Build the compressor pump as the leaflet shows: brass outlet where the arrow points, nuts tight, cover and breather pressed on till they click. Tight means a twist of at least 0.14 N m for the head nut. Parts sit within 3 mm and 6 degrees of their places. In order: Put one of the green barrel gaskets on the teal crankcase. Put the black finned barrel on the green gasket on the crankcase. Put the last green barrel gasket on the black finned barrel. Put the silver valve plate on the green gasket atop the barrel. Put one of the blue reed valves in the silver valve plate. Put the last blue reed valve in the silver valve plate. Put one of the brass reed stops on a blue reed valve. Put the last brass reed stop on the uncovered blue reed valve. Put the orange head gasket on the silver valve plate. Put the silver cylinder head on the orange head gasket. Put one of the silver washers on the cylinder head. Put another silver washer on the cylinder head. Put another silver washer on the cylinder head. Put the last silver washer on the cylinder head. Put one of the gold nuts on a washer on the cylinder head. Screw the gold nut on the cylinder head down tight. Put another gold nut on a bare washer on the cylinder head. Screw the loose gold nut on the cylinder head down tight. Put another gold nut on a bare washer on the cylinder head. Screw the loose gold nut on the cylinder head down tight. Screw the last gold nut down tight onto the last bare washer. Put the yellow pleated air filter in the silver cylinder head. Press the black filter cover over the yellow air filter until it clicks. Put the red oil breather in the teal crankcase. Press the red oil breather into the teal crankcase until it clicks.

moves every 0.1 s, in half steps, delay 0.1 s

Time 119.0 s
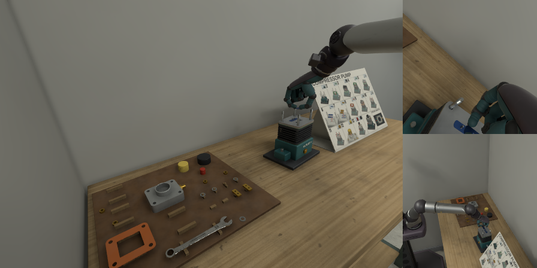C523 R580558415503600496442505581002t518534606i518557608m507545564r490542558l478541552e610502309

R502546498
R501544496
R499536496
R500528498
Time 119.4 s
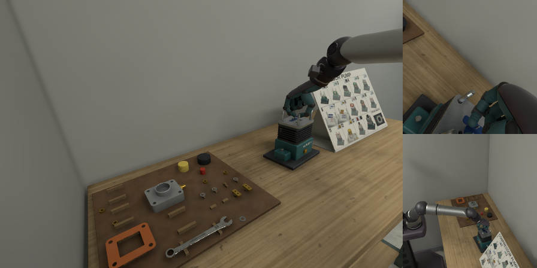C523 R580565415504600495440506580002t518534606i518557608m507545564r490542558l478541552e611504310

R500518498
R500510498
hold
hold
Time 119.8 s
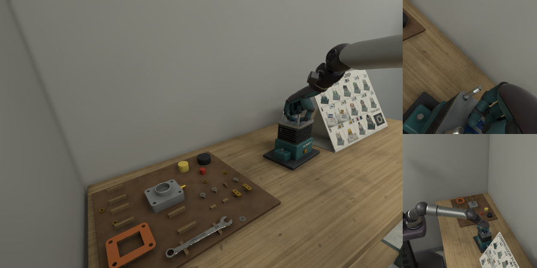C523 R580568415504600495440506580002t518534606i518557608m507545564r490542558l478541552e611504311

hold
Rt500503499i501497499
Rt500501500i500499500
Rt500499500i500501500
Rt500497500i499503500
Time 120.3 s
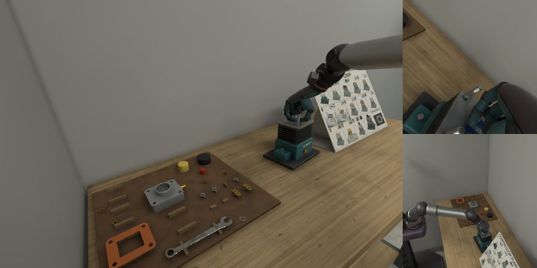C523 R580569415504600495440506580002t518534607i519557608m507545564r490542558l478541552e611504311

Rt500497500
Rt500499500i500504500m500499504r500499502l500498502
Rm500499507r500499504l500498503
Rm500499507l500499502
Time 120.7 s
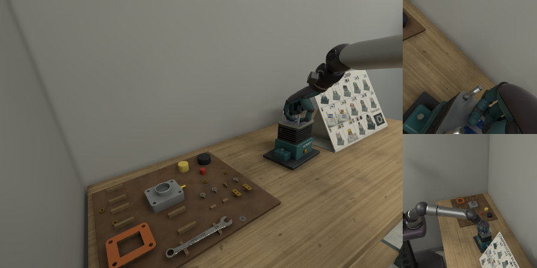C523 R580568415504600495440506580006t518531607i518561608m507544565r490541558l478541553e611504311

Rm500500505l501500502
Rm499500503r500500502
Rl501500502
Rm500500501r500500502
